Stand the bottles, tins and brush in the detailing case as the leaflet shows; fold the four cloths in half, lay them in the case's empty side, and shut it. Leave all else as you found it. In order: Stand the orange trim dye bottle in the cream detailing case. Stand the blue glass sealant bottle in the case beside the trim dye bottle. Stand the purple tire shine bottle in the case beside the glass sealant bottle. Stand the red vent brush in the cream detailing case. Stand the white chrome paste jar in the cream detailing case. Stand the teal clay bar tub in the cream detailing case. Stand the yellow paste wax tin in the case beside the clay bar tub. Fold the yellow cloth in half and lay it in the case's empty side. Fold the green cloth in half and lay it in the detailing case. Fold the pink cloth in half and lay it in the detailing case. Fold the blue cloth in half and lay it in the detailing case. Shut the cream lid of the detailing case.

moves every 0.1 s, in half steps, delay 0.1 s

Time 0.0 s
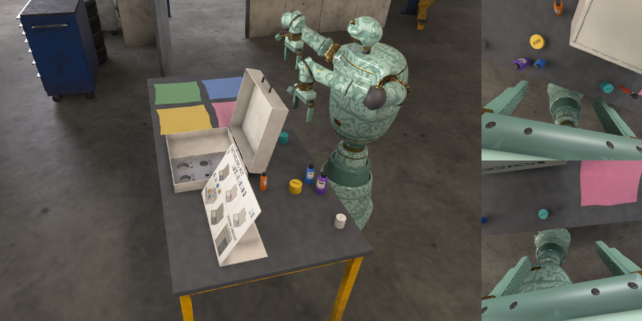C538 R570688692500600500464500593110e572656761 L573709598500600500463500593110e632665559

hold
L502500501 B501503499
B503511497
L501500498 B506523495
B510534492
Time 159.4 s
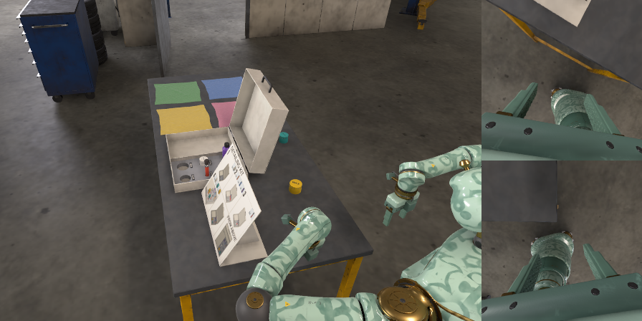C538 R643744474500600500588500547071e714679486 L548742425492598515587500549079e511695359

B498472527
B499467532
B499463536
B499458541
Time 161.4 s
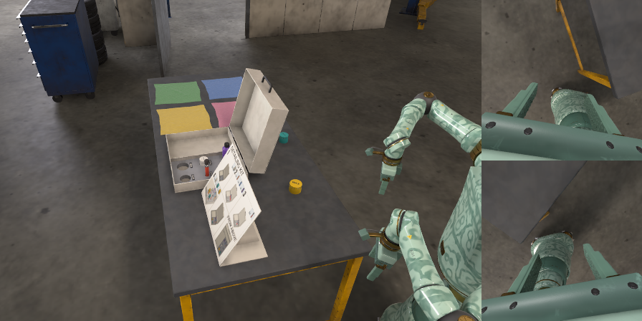C538 R645744520500600500533500594071e689679577 L609742421483598506531500595079e626695346

B498455544
B498459540
B499463535
B499468530
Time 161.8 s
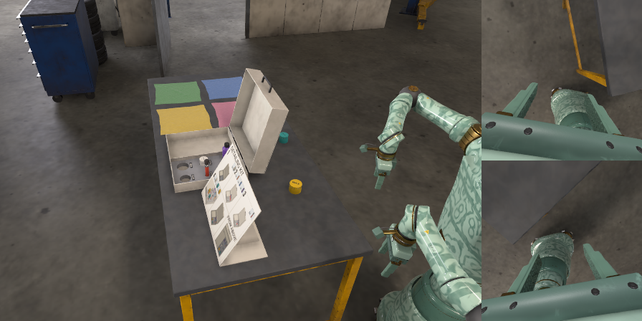C538 R643744527500600500523500597071e681679587 L617742423483598504520500598079e641695351

B499474526
B499479521
B499484515
B499490510
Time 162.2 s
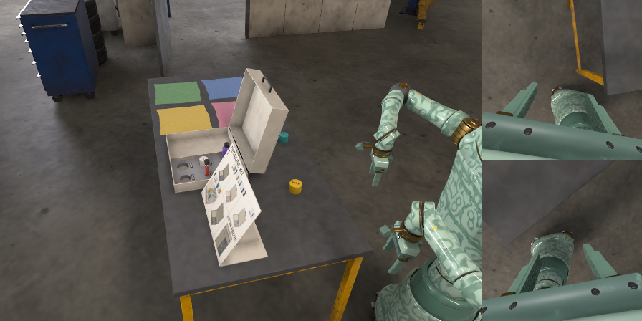C538 R641744531500600500515500599071e673679595 L623742426483598502513500599079e654695356

B499496504
B501496501
B502492502
B504485505
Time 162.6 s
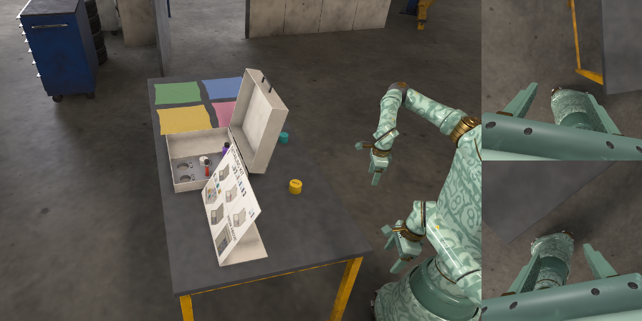C538 R640744532500600500514500599071e673679596 L624742427482598503512500599079e655695357

B506478507
B508472508
B509466510
B511460512
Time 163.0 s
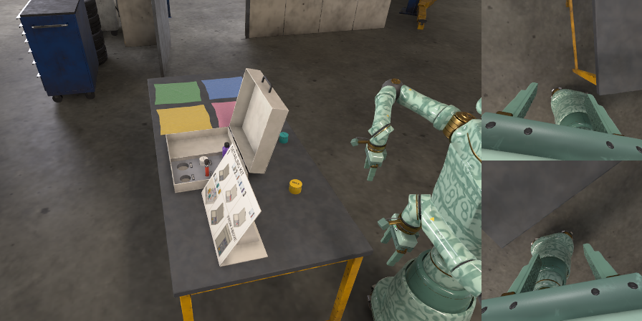C538 R637744540500600500512500599071e669679604 L623742435482598502510500600079e656695365

B512454514
B514449515
B515445516
B517441518
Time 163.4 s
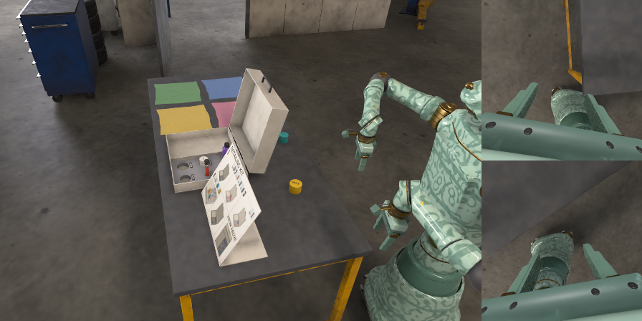C538 R631744557500600500508500600071e661679620 L621742451482598501506500600079e657695381

B518437519
B519434520
B519431520
B520429521
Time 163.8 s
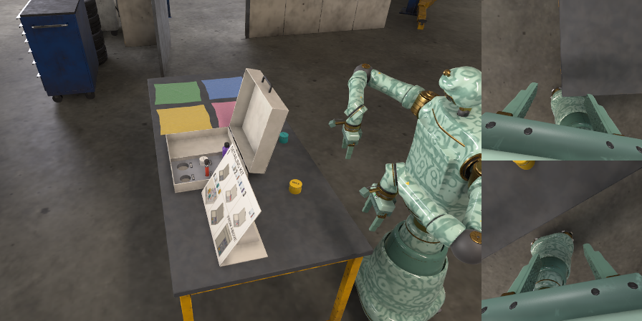C538 R622744578500600500502500600071e648679643 L618742472482598500500500600079e657695404

B520429521
B520428522
B520428522
B521428521
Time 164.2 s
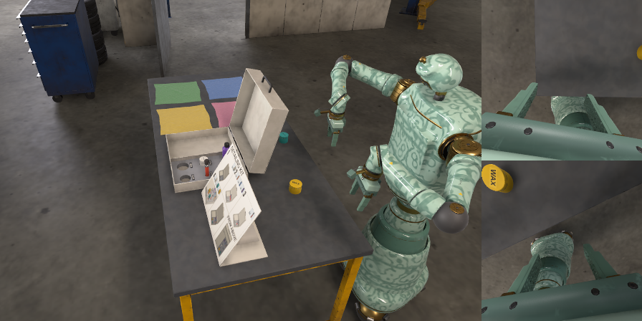C538 R608744605500600500495500600071e628679675 L612742499482598499493500600079e656695437

B520430521
B519431521
B518434520
B518436518
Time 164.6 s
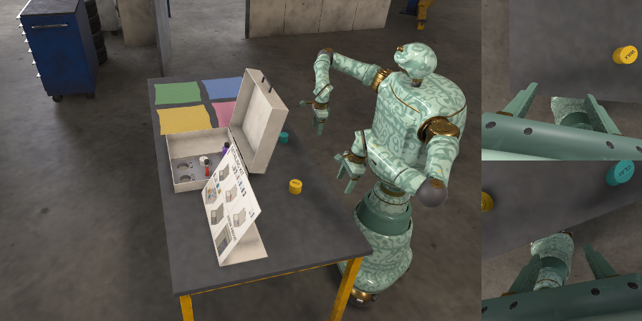C538 R595744628500600500489500599071e610679698 L605742522483598498487500599079e653695462

B517440518
B516444517
B514449515
B513454513
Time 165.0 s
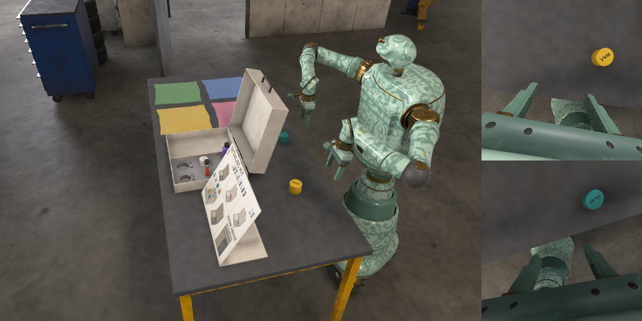C538 R584744644500600500485500599071e598679712 L599742538483598497483500598079e650695479

B511459512
B510465511
B508471509
B506477507
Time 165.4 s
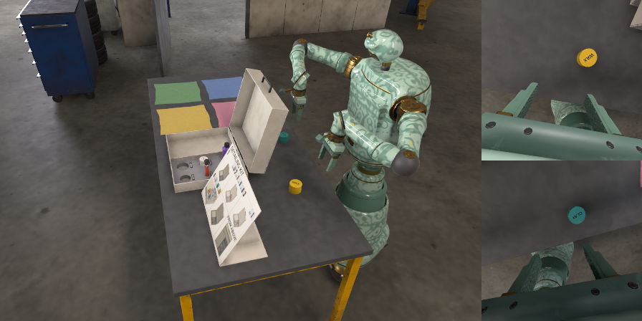C538 R575744657500600500481500598071e585679728 L594742552483598496479500598079e646695496

B504483505
B503490503
hold
hold
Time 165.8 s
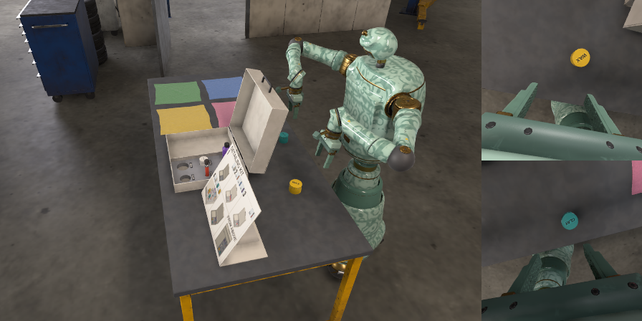C538 R572744660500600499480501598071e581679731 L592741555483598496478500598079e645695500

hold
hold
hold
hold
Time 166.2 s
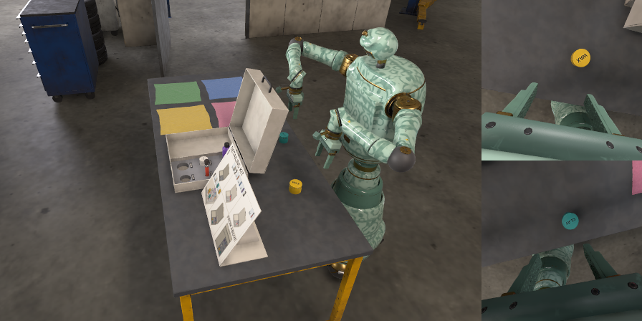C538 R573744660500600500480500598071e581679731 L592742555483598496478500598079e645695500

hold
R499506504500498500500 L493506503500498498500
R494516509500496500503 L482516507501496496500
R487530516500494500500 L465532512501494492500
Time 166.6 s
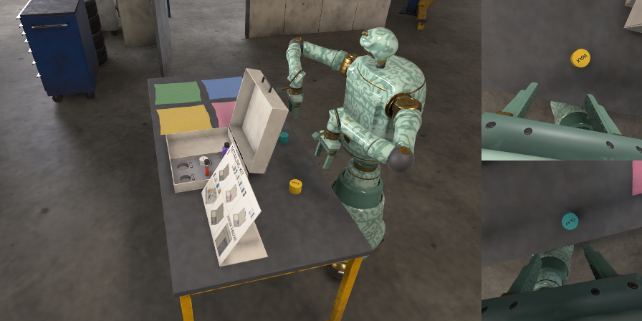C538 R572746660500600500479500598074e582679732 L591743556484599496477500597079e643695501

R482540521500492500500 L452544518504492491503
R482548523500490500500 L447552521504490489500
R484552521500492500500 L445554521504490489500
R487554516500494500500 L450558519502492490500
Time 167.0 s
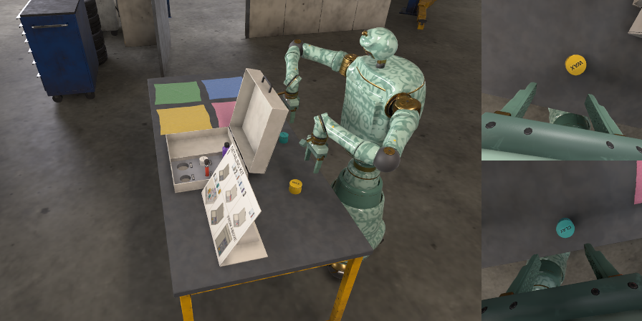C538 R569754664500600500473500596074e582683734 L581752559492600498471500596082e635699506

R490556512500496500500 L456562518501494492500
R493556507 L464566518503496492500
R495552503500498502500 L472566517503498494500
R498540500 L482552511
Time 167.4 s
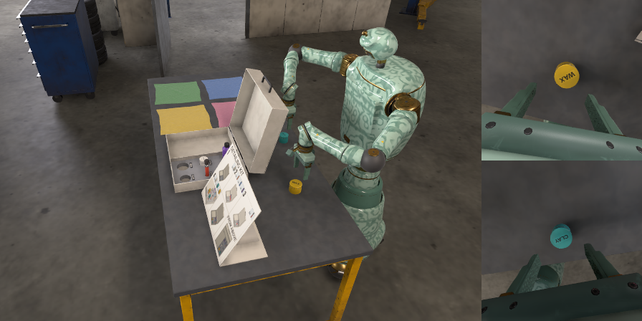C538 R566766667501600500471500596074e582688734 L572766563499600500467500594082e627706514

R500524500 L489534506500500500500
R500510500500500500500 L495516503
hold
R500500500
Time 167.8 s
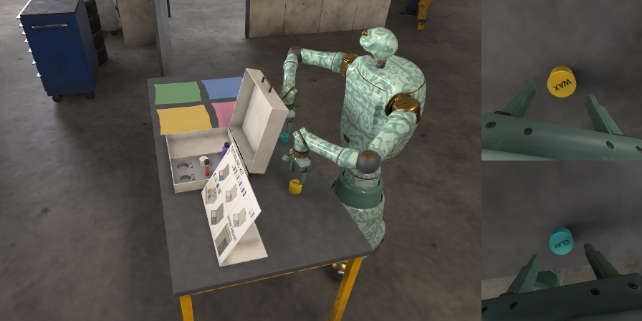C538 R566771666500600500470500596074e582691733 L570772564500600500467500594082e624711517

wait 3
R500506500 L500506500
R500514500 L500514500
R498528498 L500528498
R498540498500500500496 L500538498502500500497
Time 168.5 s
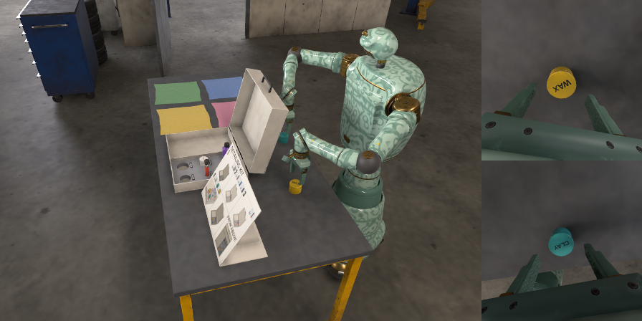C538 R566773666500600500470500596074e582692732 L570774564500600500467500594082e624712517

R500546500 L500544500
R500544500 L500542500500500500497
R500534500 L500532500500500500497
R500522500 L500520500
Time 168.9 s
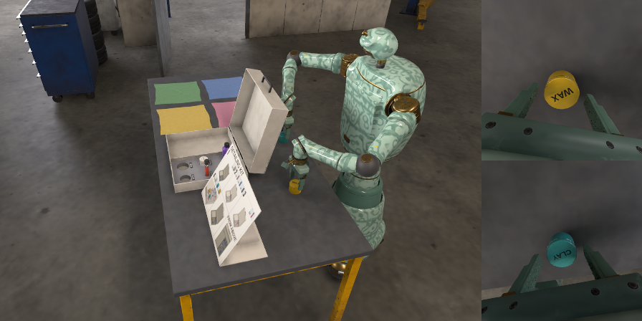C538 R565782666500600500470500595070e581697730 L570782564500600500467500594078e625717519

L502510500
hold
hold
L500498500
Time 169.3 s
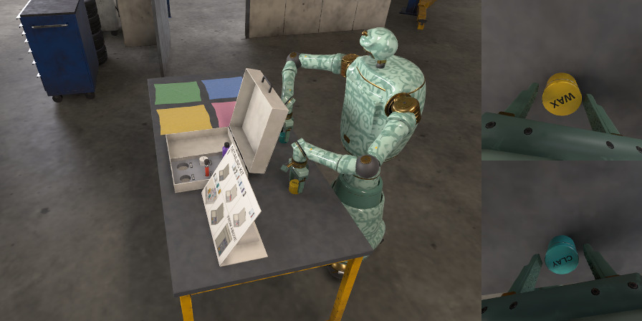C538 R565785666500600500470500596070e581699730 L570785564500600501467499594076e626718519

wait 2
R502500500500500500495 L500498500500500500495
hold
R500500500500500500495 L500500500500500500495
R500500500500500502495
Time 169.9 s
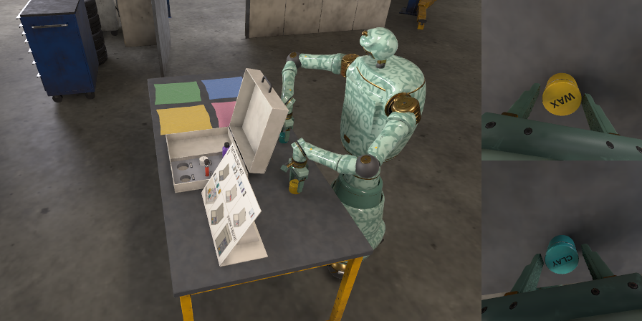C538 R565785666500600500470500596065e581699730 L570785564500600501467499594071e626718519

R500498500500500502495 L502500500500500500495
R502498500500500500495 L502498500
R502498500500500500495 L502498500500500500495
R500500500500500500495
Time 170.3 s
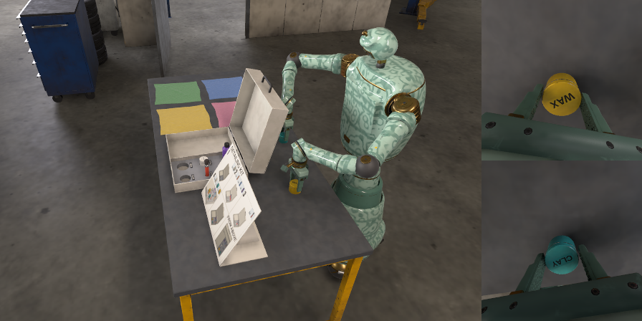C538 R565785666500600500470500596053e581699730 L570785564500600501467499594057e626718519

R500500500500500500495 L500498500500500500495
R502500500500500500495
L500498500500500500495
L500498500500500500504
R502500500500500500495
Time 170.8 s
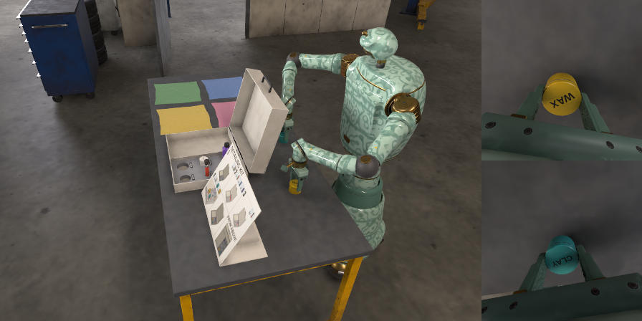C538 R565785666499600500470500596048e581699730 L570785564500600501467500594057e625718519

R502500500500500500504
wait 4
L502498500
hold
L502498500
hold
hold
R502492498 L504486501
R502480498 L506472499
R500462498 L511450498500502500500
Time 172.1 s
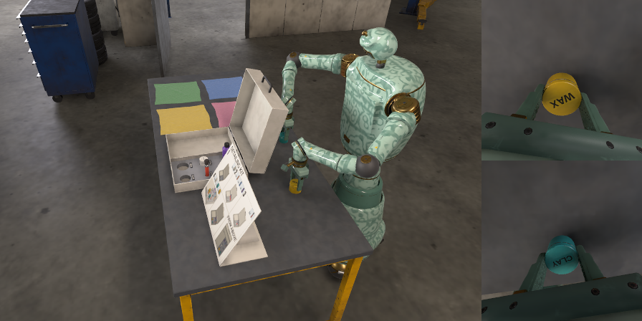C538 R565783666500600500470500595048e581698730 L570783564500600500467500594057e626717519

R502450498 L515432497500504500500
R505442495500502498500 L523428494498510500500
R507440493500504498500 L534434492498516500500
R510440490500506500500 L540442491500522500500
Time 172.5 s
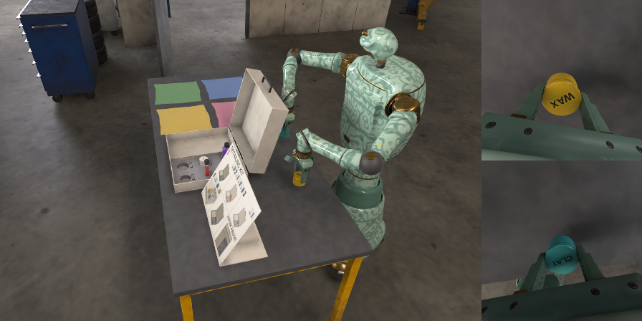C538 R566773665500600500471500596048e581694731 L574771563500600500472500596057e627711515

R512442488500508500500 L546448490500526500500
R515444484500510500500 L551452489500530500500
R517444483500512498500 L551452489498532498500e531480473
R517446483500512500500 L551454489498530498500
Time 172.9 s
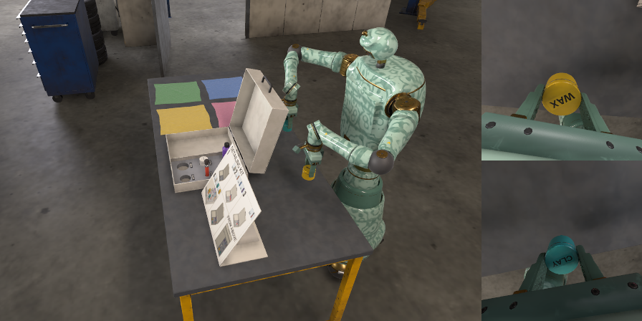C538 R569760662500600500479500598048e581687731 L585758560499600500494500600057e634704507

R517452485500512500500 L545458490500528498500
R514462488500510500500 L536468492500522498500
R510474492 L523480496500514498500
R503488494500502500500 L511490498500506500500
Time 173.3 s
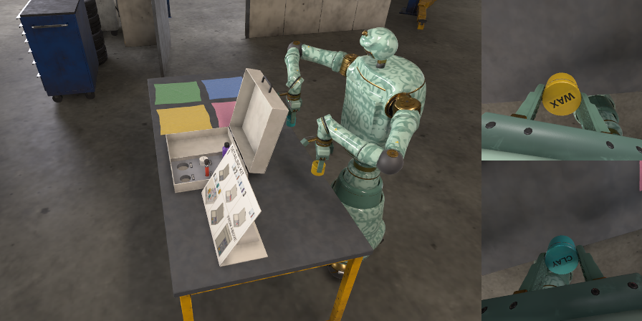C538 R572752659500600500485500599048e580683730 L592752559500600500509500600057e639700504

R500496498
L502498500
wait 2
B499502499
B498506498
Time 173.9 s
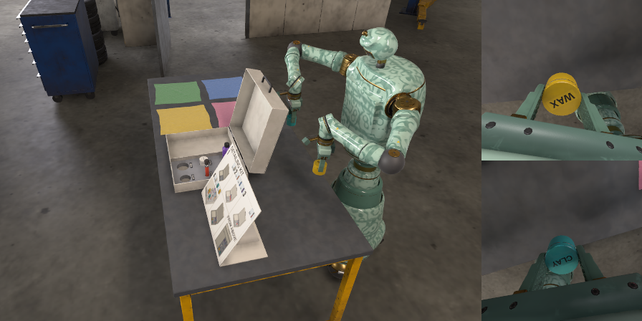C538 R572752659500600500486500599048e580683730 L593751559500600500510500599057e639700504

B497510497
B497514496
B495518495
B494522493
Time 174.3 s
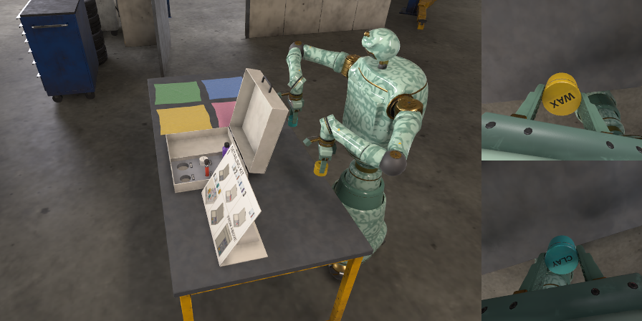C538 R575752656500600500487500599048e584683726 L594751555500600500511500599057e640700499

B493525492
B492529491
B491533490
B490537489
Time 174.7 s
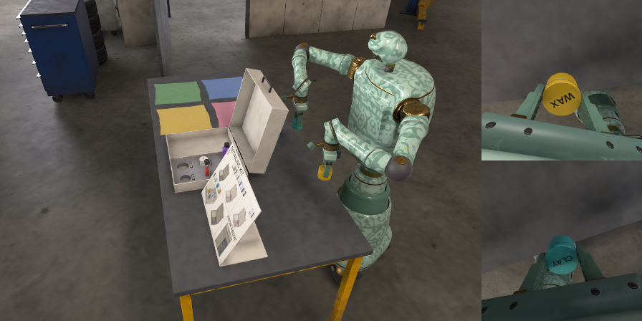C538 R580752649500600500489500599048e590683720 L597751548500600500513500599057e642700492

B489539488
B488542487
B488545487
B488547486
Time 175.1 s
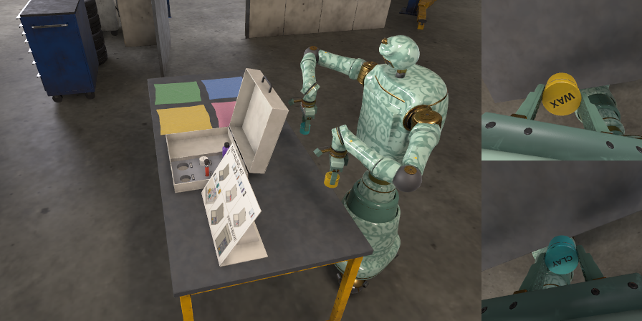C538 R588752638500600500492500600048e601683708 L602751536500600500517500599057e645700478

B487549485
B486551484
B486553484
B486554484
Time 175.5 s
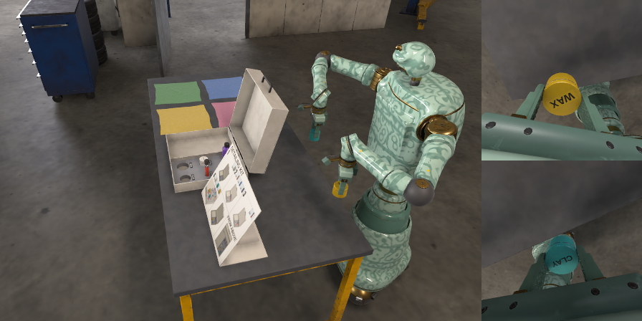C538 R598752623500600500496500600048e615683692 L608751521500600500521500598057e648700461

B485555483
B485557483
B485557483
B485556483
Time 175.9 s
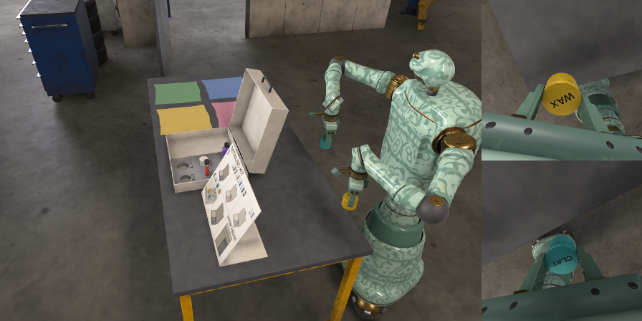C538 R611752603500600500502500600048e632683669 L614751500500600500526500597057e652700436

B485556483
B485556483
B485555483
B486553484
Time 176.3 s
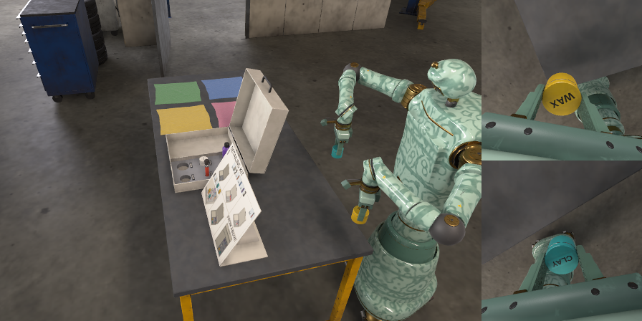C538 R620752585500600500507500600048e645683650 L619751482500600500531500595057e653700416

B486552484
B486551485
B487548485
B488546486
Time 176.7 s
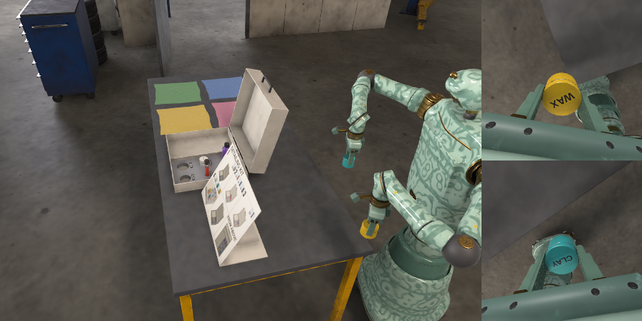C538 R629752567500600500511500599048e656683632 L623751465500600500535500594057e654700398

B488544487
B489541488
B490538488
B491534489
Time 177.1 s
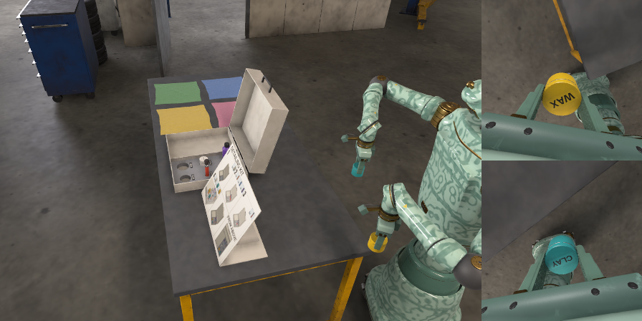C538 R634752554500600500515500599048e663683620 L625752452500600500539500592057e654700386

B491531491
B492527492
B493523493
B495519494
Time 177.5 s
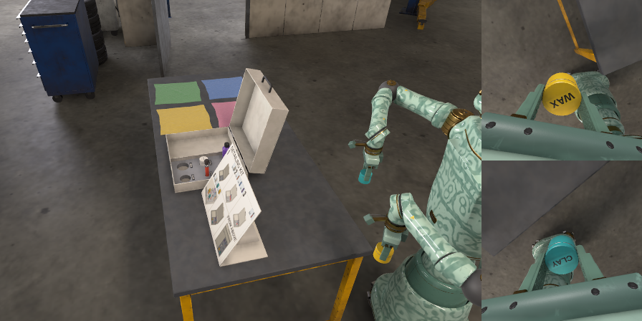C538 R639752543500600500518500598048e669683608 L626752441500600500541500591057e653700375

B496516495
B497512496
B498508498
hold
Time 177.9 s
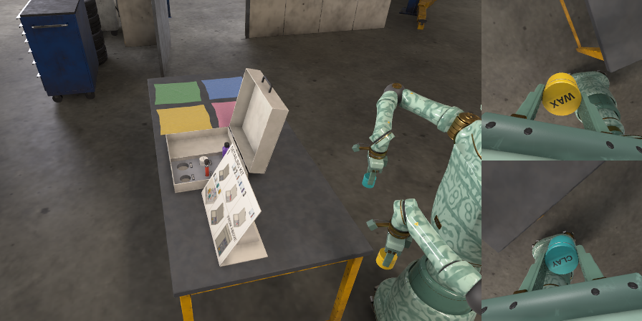C538 R641752537500600500519500598048e672683601 L627752435500600500543500590057e653700368

B500503497
B500507492
B501514486
B502521480
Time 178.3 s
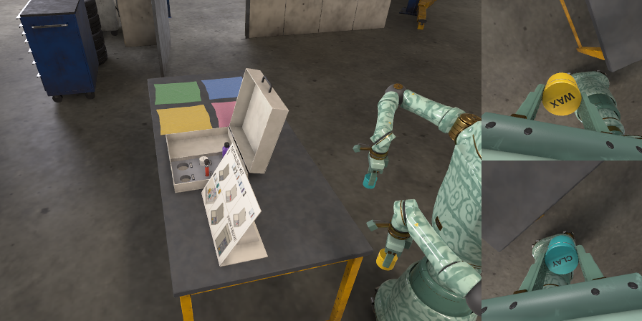C538 R641752537500600499520500598048e674683600 L626751436500600500544500590057e651700368

B503527474
B503533468
B504538463
B505544457
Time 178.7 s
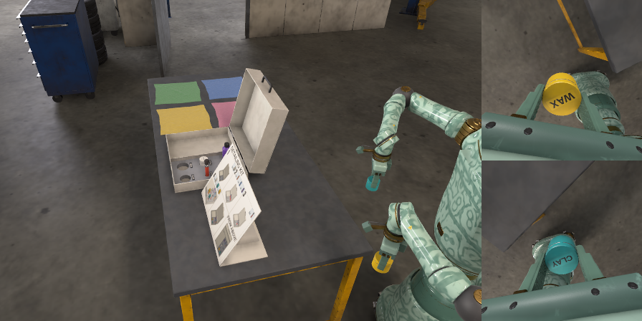C538 R644752532500600500529500596048e683683591 L620751432500600500551500586057e637700362

B506548452
B506552449
B507556445
B507559442
